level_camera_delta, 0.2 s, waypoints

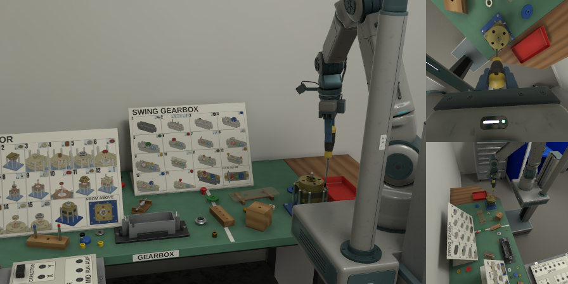R 365 574 1551, 9 100 -3, 35 0 94, 31. Base. Camera 846, 1 36 93, 100 -2 0

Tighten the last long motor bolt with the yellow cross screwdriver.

R500500498500441500491 B500500500
